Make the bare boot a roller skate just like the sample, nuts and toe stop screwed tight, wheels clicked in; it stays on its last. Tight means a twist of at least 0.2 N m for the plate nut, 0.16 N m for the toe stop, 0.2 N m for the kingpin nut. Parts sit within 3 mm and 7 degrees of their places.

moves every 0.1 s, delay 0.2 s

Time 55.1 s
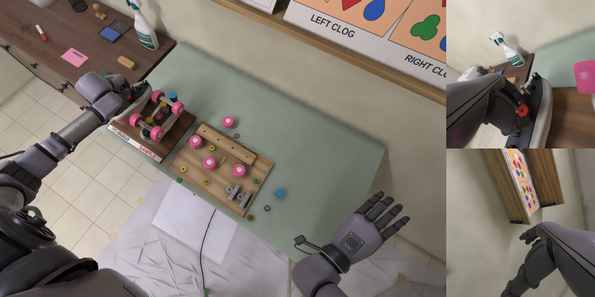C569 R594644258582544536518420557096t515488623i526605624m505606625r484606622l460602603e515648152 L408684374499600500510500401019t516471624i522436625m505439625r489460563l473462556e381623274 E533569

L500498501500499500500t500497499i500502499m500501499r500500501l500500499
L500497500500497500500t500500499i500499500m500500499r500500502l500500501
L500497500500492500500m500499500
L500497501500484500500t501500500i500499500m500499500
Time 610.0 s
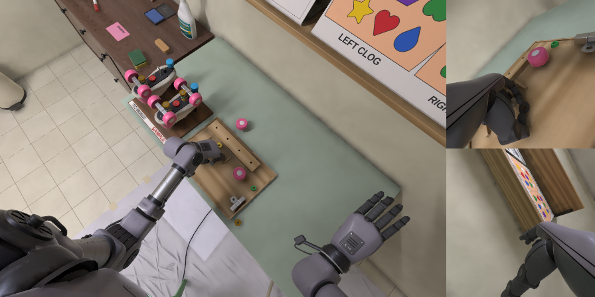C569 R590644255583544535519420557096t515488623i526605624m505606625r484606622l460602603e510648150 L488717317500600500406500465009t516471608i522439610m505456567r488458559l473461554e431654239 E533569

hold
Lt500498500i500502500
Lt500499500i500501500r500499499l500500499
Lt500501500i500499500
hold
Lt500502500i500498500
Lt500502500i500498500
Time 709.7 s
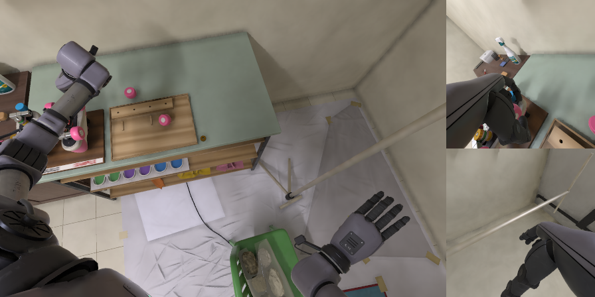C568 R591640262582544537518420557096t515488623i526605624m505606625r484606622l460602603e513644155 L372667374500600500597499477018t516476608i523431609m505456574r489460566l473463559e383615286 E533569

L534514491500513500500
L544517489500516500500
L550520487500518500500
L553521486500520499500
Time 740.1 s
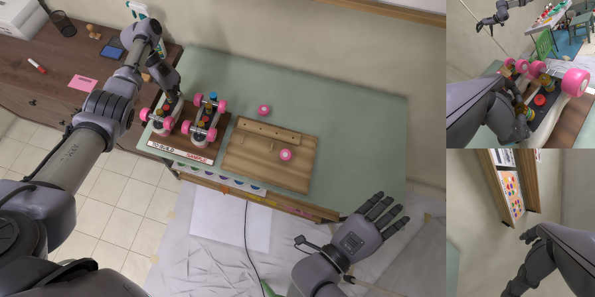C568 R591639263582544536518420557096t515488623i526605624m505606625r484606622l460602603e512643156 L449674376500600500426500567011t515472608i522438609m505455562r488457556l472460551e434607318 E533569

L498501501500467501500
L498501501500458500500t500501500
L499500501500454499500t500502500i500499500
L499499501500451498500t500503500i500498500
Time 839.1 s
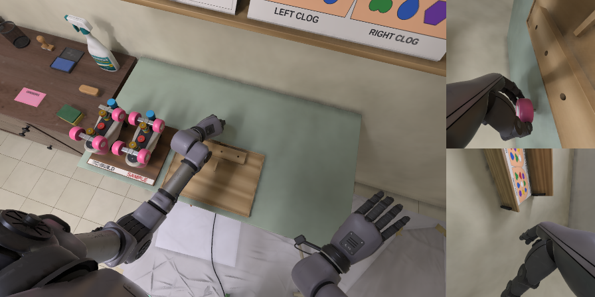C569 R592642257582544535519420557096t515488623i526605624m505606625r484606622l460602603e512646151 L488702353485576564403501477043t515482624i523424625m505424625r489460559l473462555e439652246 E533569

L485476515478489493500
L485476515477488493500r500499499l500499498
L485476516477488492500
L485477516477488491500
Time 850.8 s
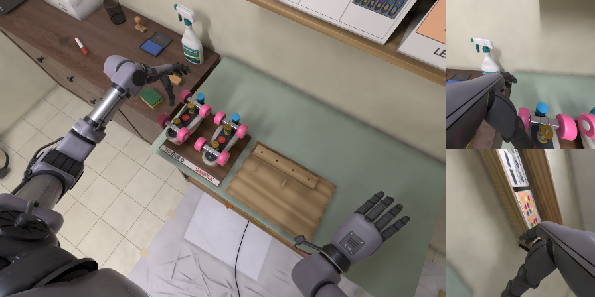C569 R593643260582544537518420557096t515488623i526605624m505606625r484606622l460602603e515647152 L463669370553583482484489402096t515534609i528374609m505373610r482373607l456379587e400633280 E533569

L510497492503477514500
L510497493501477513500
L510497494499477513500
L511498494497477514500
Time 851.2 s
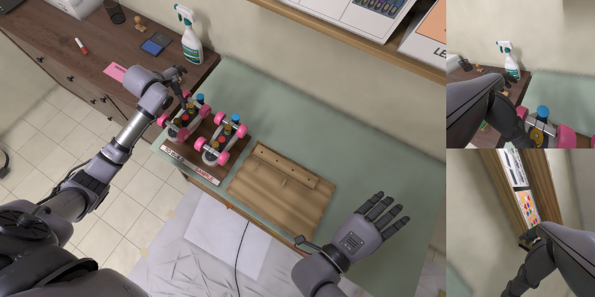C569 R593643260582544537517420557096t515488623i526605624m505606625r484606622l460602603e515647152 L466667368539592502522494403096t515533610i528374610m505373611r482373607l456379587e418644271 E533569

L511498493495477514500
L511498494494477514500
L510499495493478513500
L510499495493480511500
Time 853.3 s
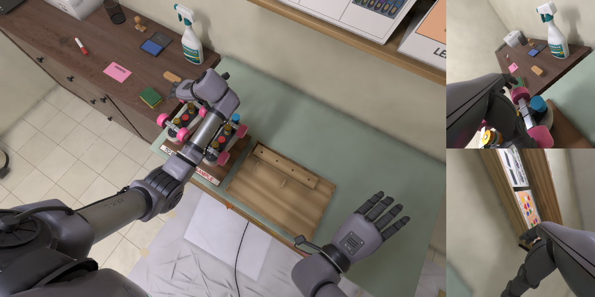C569 R593643260582544537517420557096t515488623i526605624m505606625r484606622l460602603e515647152 L473676362500600500579500438096t515526615i528379614m505376613r482378611l457384592e461642273 E533569

L498501500500500500500t500500499i500498499m500499499r500503503l501503503
Lt500503498i500499500m500501501r500499500l500500499
Lt500503499
Lt500504498i500500501m500500501r500502501l500502501
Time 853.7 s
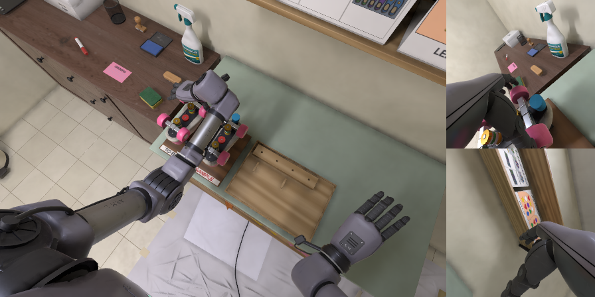C569 R593643260582544537517420557096t515488623i526605624m505606625r484606622l460602603e515647152 L473676362500600500578500438096t515527615i528379614m505376613r482380613l458386595e460643273 E533569

L500500500t500502498i500504503m500503503r501507505l501505504
Li499508505m500507505r501510507l502508506
Li499510507m500510507r501511507l501507505
Li499511507m500511507r501506503
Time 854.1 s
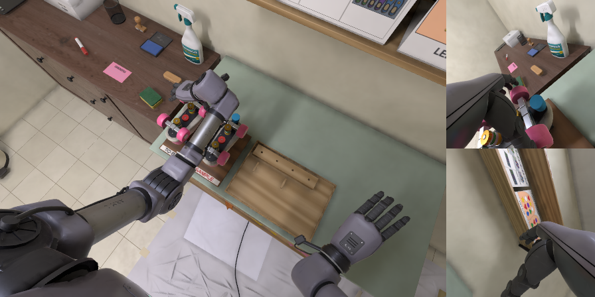C569 R593643260582544537517420557096t515488623i526605624m505606625r484606622l460602603e515647152 L473676362500600500578500438096t514531613i527381616m505378616r483383615l459392599e461643273 E533569

Lt500498502i500502501m500501500r500501500l499498498
Lt500491506i500505501m500500498r500499499
Lt500483509i500510502m500502498
Lt500484507
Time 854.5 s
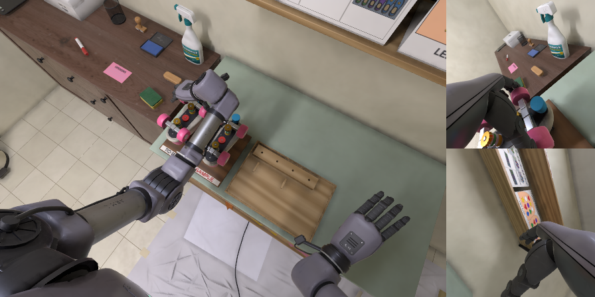C569 R590647261582544536518420557096t515488623i526605624m505606625r484606622l460602603e512651155 L472680366500600501578501437096t515529614i527385620m505386621r483390619l460397602e459646276 E533569

Lt500491504i499510503m500504502
Lt500488504i499512504m500506503r500503502l500501500
Lt500487505i499513505m500507503
Lt500486504i499513504r500503502
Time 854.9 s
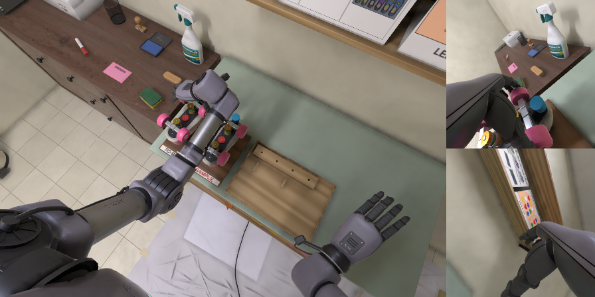C569 R593643260582544537517420557096t515488623i526605624m505606625r484606622l460602603e515647152 L473676363500600500578500438096t514522619i527387620m505387620r483389619l460397603e461643273 E533569

Lt501485505i499514504
Lt501484505i499514504l499496498
Lt501483506i499515505m500507502
Lt500482506i499516505
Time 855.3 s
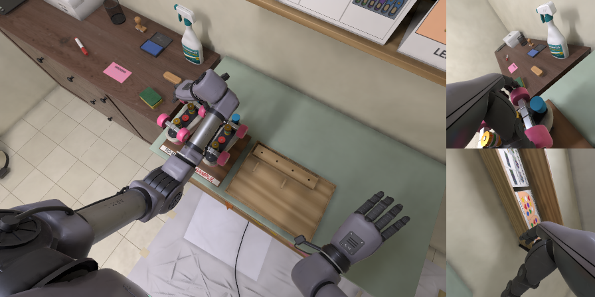C569 R593643260582544537517420557096t515488623i526605624m505606625r484606622l460602603e515647152 L473676363500600500578500438096t514521619i527388621m505387621r484393621l461400604e461643273 E533569

Li499517505m500508502
Lt501480506i499517505
Lt501479506i499518505
Li499518505
Lt501479506i499518505
Li499519505m500508502
Lt501480506i499519505
Li499519505
Li499519505
Li499519505
Li499519505
Lt501480506i499519505
Li499519505
Li499519505
Lt501481506i499519505
Li499520505
Li499520505m499508502
Li499519505m499508501
Li499519505m499507501
Lt502481506i499519505m499507501
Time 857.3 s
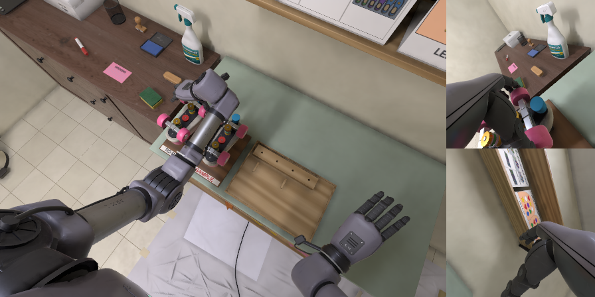C569 R593643260582544537517420557096t515488623i526605624m505606625r484606622l460602603e515647152 L473676363500600501578500438096t514522619i527389621m505388622r484393621l460397603e461643273 E533569

Li499519505m499507502
Li499519505m499507502
Li499520505m499507502
Li499520505m499507501
Li499520505m499507501
Li499520505m499507501
Li499520505m499507502
Lt501482506i499520506m499507502
Li499520505m499507501
Li499520505m499507501
Li499520505m499507501
Li499520505m499506502
Li499520505m499506502
Li499520505m499506502
Lt502482506i499520505m499506501
Li499520505m499506501
Li499520505m499506501
Li499520505m499506501
Li499520505m499506501
Li499520505m499506501
Li499520505m499506501
Li499520505m499506501
Li499521505m499506501
Li499521505m499506501
Li499521505m499506501
Lt502483506i499521505m499506501
Li499521505m498506501
Li499521505m498506501
Li499521505m498506501
Li499521505m498506501
Li499521505m498506501
L502503497499499500500i499521505m498506501
L502503497499498500500t502483506i499521505m498506501
L503503497499497500500i499521505m498506501
L503502497499497499500i499521505m498506501
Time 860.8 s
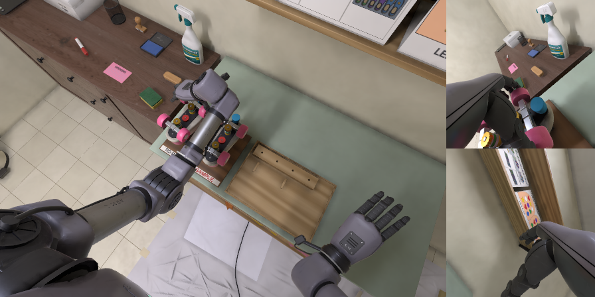C569 R593643260582544537517420557096t515488623i526605624m505606625r484606622l460602603e515647152 L473675363500600500579501439096t514523618i526390621m505389622r484393621l460397603e461642273 E533569

L503502497499497499500i499521505m498506501
Li499521505m498506501
Li499521505m498506501
Lt504484505i499521505m498506501
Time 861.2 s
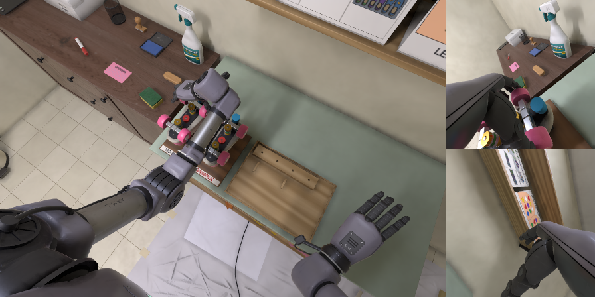C569 R590647261582544536518420557096t515488623i526605624m505606625r484606622l460602603e512651155 L472679366500600500580500440096t513522618i526390621m505389621r484393621l460397603e460646277 E533569

Li499521505m498506501
Li499522505m498506501
Li499523505m498507501
Li499523505m498507502
Lt503485505i499523506m498508502
Li499523506m498508502
Li499524505m498508501
Li499524505m498507501
Li499524505m498507501
Li499523505m498507501
Li499523505m497507501
Li499523505m497507501
Li499523505m497507501
Li499523505m497507501
Li499523506m497507502
Li499523506m497507502
Li499523505m497507501
Li499524505m497507501
Li499524505m497507501
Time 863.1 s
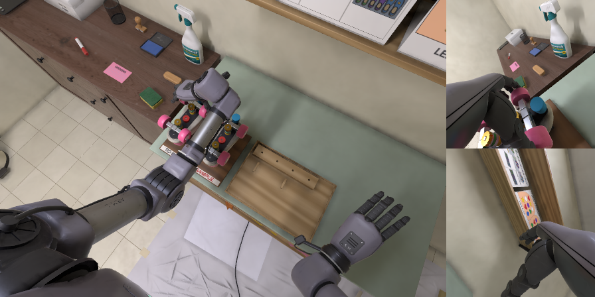C569 R593643260582544537518420557096t515488623i526605624m505606625r484606622l460602603e515647152 L473675363500600500581500441096t514522619i527389621m505388622r484393621l460397603e462642274 E533569

Li499523505m497507501
Li499523505m497507501
Li499523505m497507501
Li499523505m497507501
Li499523505m497507501
Li499523505m497507501
Li499523505m497507502
Li499523505m497507502
Li499523505m497507502
Li499523505m497507501
L501500499500500500500i499523505m497507501
Li499523505m497507501
Li499523505m497507501
Li499523505m497507501
L500500500500500500500i499523505m497507501
Li499523505m497507501
Li499522505m497506501
Li499522505m497506501
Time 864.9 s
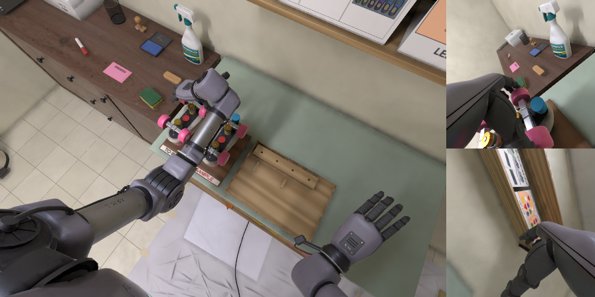C569 R593643260582544537517420557096t515488623i526605624m505606625r484606622l460602603e515647152 L473675363499600500580500440096t515522619i526390621m505389621r484393621l460397603e461642274 E533569

L501500499t501487504i499518504m498505501
L502501499500499500500t500495502i500507502m499502500
L503502499500498499500t500501500i500499500m500500499
L503502499m500500499r500499499l500499499
Lt501502499i500501500m500501500r500498499
Lt501502499i500501500m500501500l499497498
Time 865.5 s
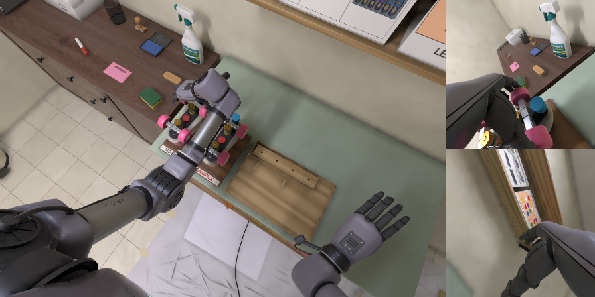C569 R593643260582544537517420557096t515488623i526605624m505606625r484606622l460602603e515647152 L474676362500600500581500441096t514523619i527387620m505387620r484393621l460397603e462642274 E533569

Lt501503497i500500499m500499499r500497498l499494496
Lt500507494i501494494m500492494r499492495l498489493
Lt500508493i501489490m500489492r499489493l498492494
Li501488490m500490493l498490492
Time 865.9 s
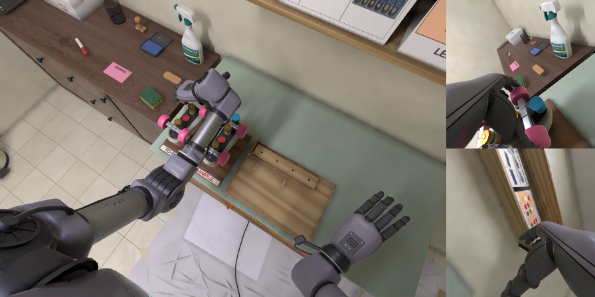C569 R593643260582544537518420557096t515488623i526605624m505606625r484606622l460602603e515647152 L474676362500600500581500442096t515525617i527385619m505385619r484390620l460395602e462642274 E533569

Lt499511493i501494496m500495497r499492494
Lt499506494i500499501m500499500r499494495
Ll499496496
Lt500499500i500502502l499496496
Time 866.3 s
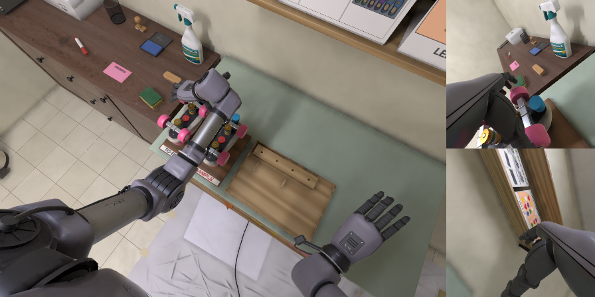C569 R593643260582544537517420557096t515488623i526605624m505606625r484606622l460602603e515647152 L474676362500600500581500442096t515533611i528374610m505374612r482378612l457385594e462642274 E533569

L500499500
L500494500
L500488500
L500479500
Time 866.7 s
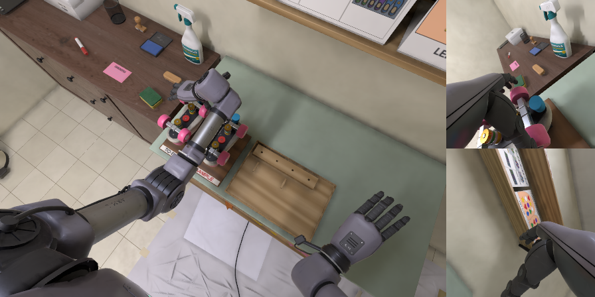C569 R593643260582544537517420557096t515488623i526605624m505606625r484606622l460602603e515647152 L474676362500600500581500442096t515531611i528376612m505374612r482375609l456381590e462642274 E533569

L500471500
L500469500
L500471500
L500476500
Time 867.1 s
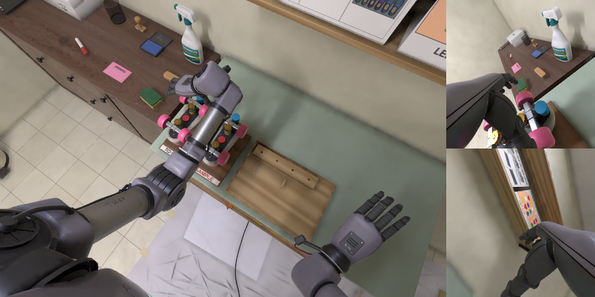C569 R593643260582544537517420557096t515488623i526605624m505606625r484606622l460602603e515647152 L474665362501600500581500442096t515532611i528376612m505374612r482375609l456381589e463640276 E533569

L500484500
L500492500
hold
L500500500
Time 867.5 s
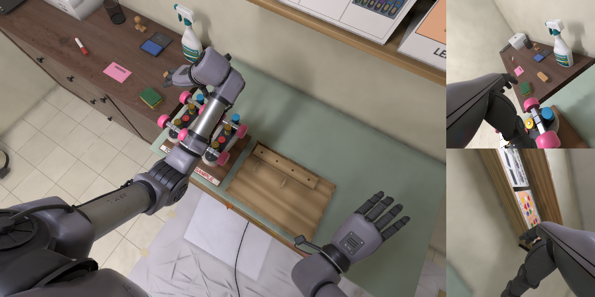C569 R593643260582544537517420557096t515488623i526605624m505606625r484606622l460602603e515647152 L474656362501600500581500442096t515532611i528376612m505374612r482375609l456381589e465639278 E533569

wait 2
L498498499500503500500
L495495497500507501500
L491492494500512501500
L488489492500516500500
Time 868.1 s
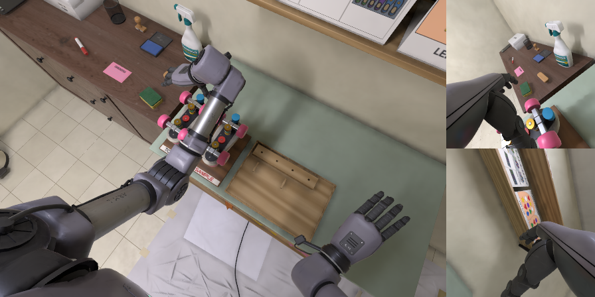C569 R593643260582544537517420557096t515488623i526605624m505606625r484606622l460602603e515647152 L473655362500600500579500439096t515532611i528376612m505374612r482375609l456381589e464640277 E533569

L485486490500521500500
L483484489500524500500
L482484488499525500500
L482484488499525500500
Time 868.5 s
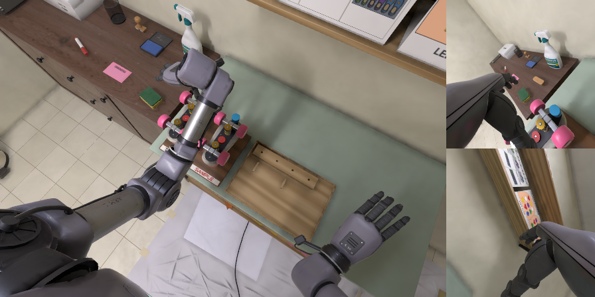C569 R593643260582544537517420557096t515488623i526605624m505606625r484606622l460602603e515647152 L468650358500600500559500420096t515532611i528376612m505374612r482375609l456381589e454644273 E533569

L484485490500523499500
L487487492500518499500
L491491494500512500500
L494494496500508500500
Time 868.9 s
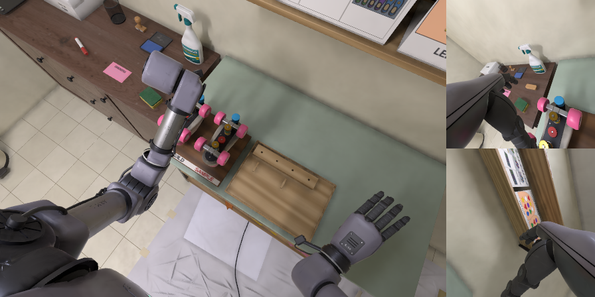C569 R593643260581544537517420557096t515488623i526605624m505606625r484606622l460602603e516647152 L460643353500600500527500404096t515532611i528376612m505374612r482375609l456381589e437646273 E533569

L497497498499505500500
hold
hold
hold
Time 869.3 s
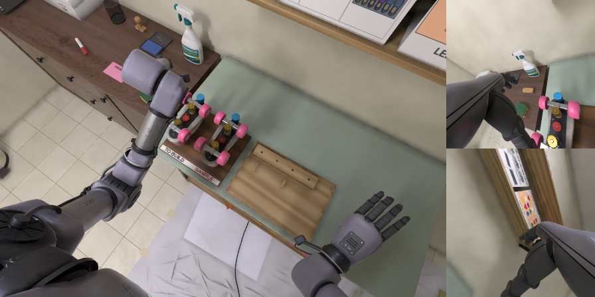C569 R593643260582544537517420557096t515488623i526605624m505606625r484606622l460602603e515647152 L458641352500600499516500401096t515532611i528376612m505374612r482375609l456381589e431645274 E533569

hold
hold
hold
hold
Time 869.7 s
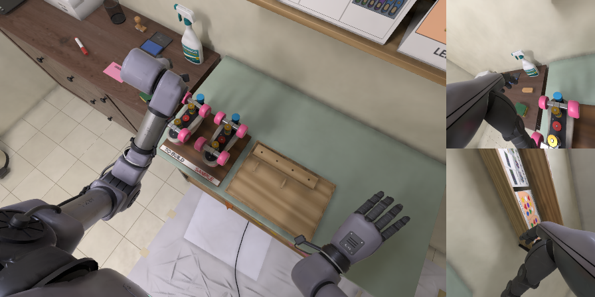C569 R593643260582544537517420557096t515488623i526605624m505606625r484606622l460602603e515647152 L458641352500600499516499401096t515532611i528376612m505374612r482375609l456381589e431645274 E533569

hold
hold
hold
hold
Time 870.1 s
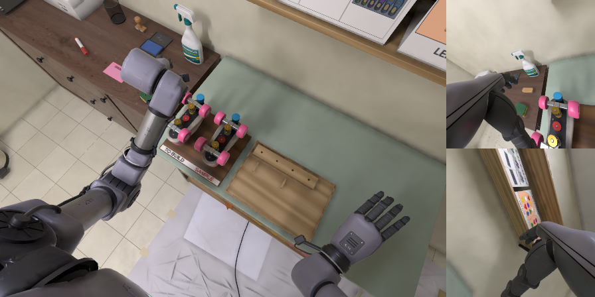C569 R593643260582544537517420557096t515488623i526605624m505606625r484606622l460602603e515647152 L458641352500600499516499401096t515532611i528376612m505374612r482375609l456381589e432645274 E533569

done
